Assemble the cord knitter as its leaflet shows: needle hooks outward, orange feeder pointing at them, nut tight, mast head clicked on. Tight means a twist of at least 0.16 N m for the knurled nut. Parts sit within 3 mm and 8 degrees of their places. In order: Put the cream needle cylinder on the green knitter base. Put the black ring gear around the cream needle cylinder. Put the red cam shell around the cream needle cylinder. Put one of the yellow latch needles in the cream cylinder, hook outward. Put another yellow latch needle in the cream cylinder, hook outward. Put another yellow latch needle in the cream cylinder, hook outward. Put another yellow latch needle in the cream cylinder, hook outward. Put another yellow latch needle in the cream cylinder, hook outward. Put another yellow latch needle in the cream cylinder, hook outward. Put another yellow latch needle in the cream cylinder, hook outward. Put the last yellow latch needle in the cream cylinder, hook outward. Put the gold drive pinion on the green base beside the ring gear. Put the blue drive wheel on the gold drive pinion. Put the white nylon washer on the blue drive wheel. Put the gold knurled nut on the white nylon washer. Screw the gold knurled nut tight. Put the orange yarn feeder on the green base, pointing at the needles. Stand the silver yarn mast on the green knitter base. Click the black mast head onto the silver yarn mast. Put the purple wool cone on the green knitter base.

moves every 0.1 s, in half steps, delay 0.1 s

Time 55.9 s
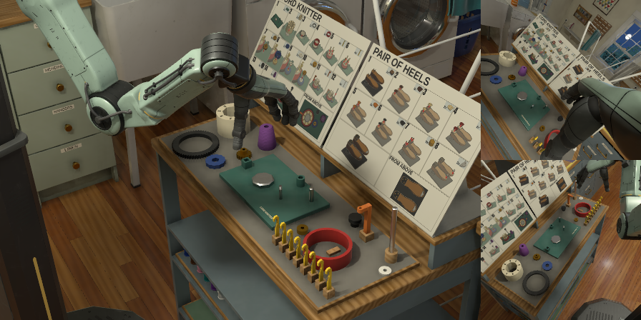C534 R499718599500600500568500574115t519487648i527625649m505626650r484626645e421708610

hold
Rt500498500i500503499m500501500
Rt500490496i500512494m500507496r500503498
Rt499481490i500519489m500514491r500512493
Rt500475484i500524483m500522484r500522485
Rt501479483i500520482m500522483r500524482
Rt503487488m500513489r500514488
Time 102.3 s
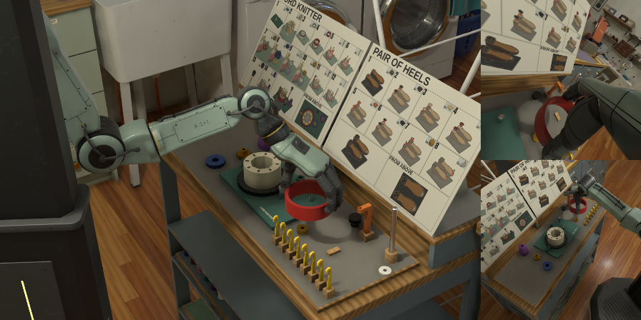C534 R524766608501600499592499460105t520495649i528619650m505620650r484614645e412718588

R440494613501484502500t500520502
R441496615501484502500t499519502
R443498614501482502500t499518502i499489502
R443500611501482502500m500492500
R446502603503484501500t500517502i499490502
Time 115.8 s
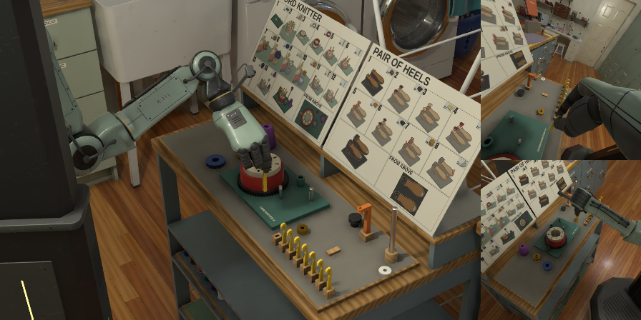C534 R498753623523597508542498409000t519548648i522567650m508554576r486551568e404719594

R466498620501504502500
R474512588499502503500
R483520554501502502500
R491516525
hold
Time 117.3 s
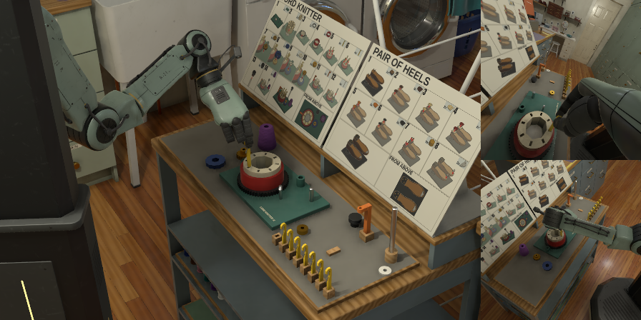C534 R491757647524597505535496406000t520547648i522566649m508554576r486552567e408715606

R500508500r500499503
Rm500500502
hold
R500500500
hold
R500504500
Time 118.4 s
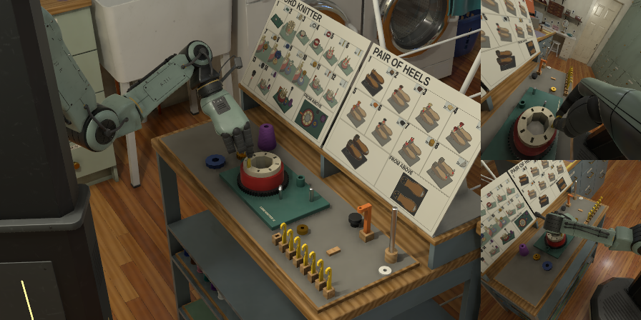C534 R491765647524597505535496406000t520547648i522567649m508553579r486551570e407715605

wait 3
Rt500502500i500498500
Rt500501500i500499500
Rt500499500i500501500
hold
Rt500499500i500501500
Rt501499500i500501500
Ri500501500
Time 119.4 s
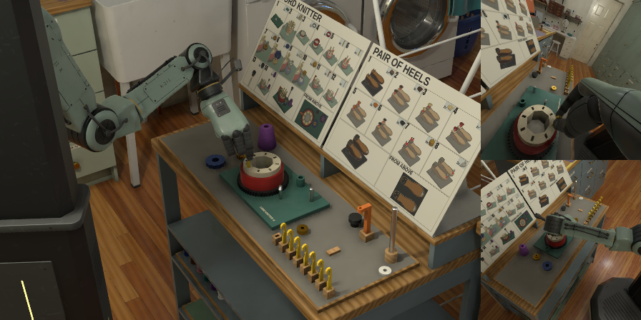C534 R490766647524597505535496406000t520545648i522568650m508553579r486551571e407716605

Rt500499500
Rt500498500i500501500m500500503r500499503
Rt499497500m500498504r500498505
R497484499i499502500m500498505r500499506
R493454499m500499504r500499505
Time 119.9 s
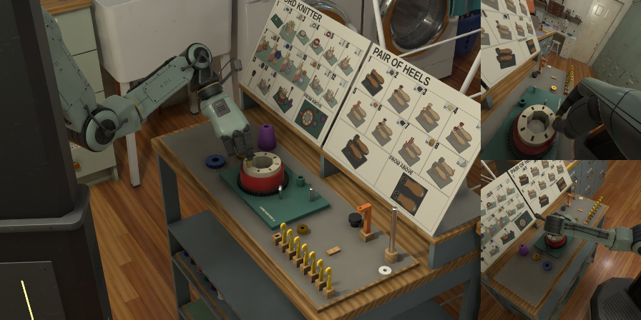C534 R490765647524597505535496406000t520543648i522570650m508551583r486549575e407716605

R494436489499488503500t500499500
R505432475498464505500m500500503r500499502
R513446461497444506500m500500503
R515470456495436507500m500501502
R517488455493434508500m500501502
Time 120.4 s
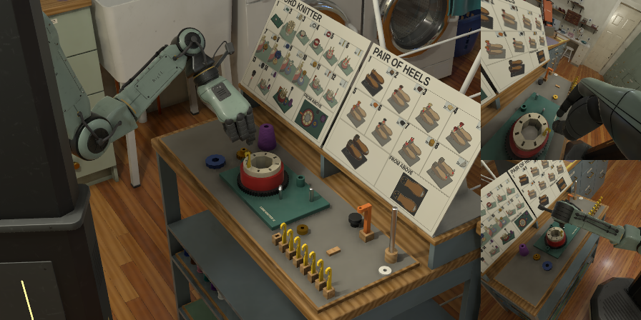C534 R491750642518598510562497421000t520542648i521571650m508551588r486548579e401719595

R516494458492434506500m500501501
R515496460493436504500m500501501
R513498461492440502500
R513498464492442502500
R512500467494444501500
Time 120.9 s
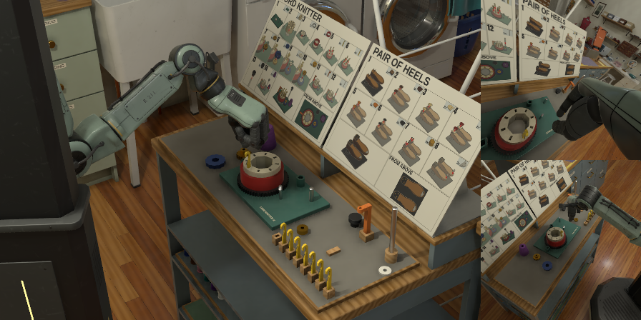C534 R495749631505599509596498471001t520542648i521571650m508552589r486548579e394721584

R512500467493446499500
R512502467493446499500
R512502467493446499500
R511502465492446497500
R511502465492446497500
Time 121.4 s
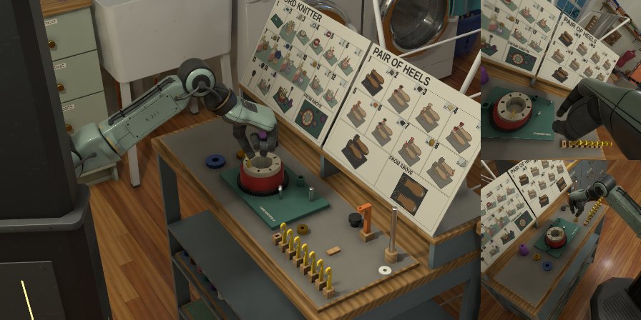C534 R498749621501600504597498523001t520542648i521571650m508552589r486548579e393721581

R512504467492446497500
R510506468493446495500
R509510466493444495500
R510510463493442495500
R512510462493442495500
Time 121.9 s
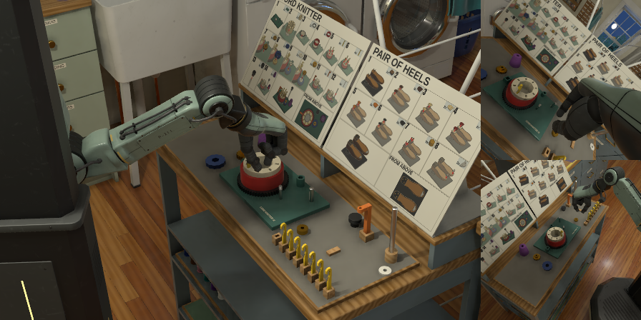C534 R501751612505600498572498570001t520542648i521571650m508552589r486548579e400720580

R512514462494440494500
R512518462494438494500
R511520460494438492500
R512524458495436491500
R512528455497432490500
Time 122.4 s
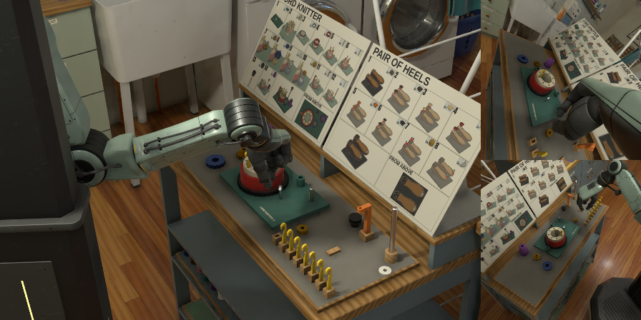C534 R505756601514599498521499598001t520542648i521571650m508552589r486548579e413718576

R512534455500432491500
R511540456500436491500
R513542459500440491500
R512542471499454494500
R509538484500470496500
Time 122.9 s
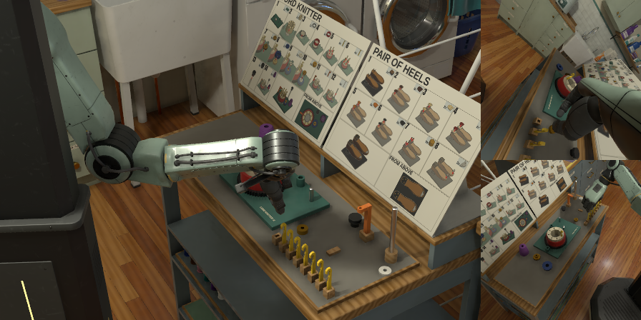C534 R509766590521597510461499592001t520542648i521571650m508552589r486548579e429711571

R503522494499486498500
R501506497
hold
R500500500500500500500
hold
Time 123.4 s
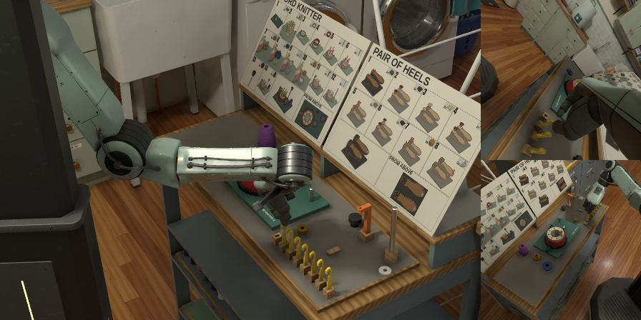C534 R510770588521597512452500588001t520542648i521571650m508552589r486548579e432710571

hold
R504512498500494500500
R506526499500488500500
R507526501500490500500
R505522502
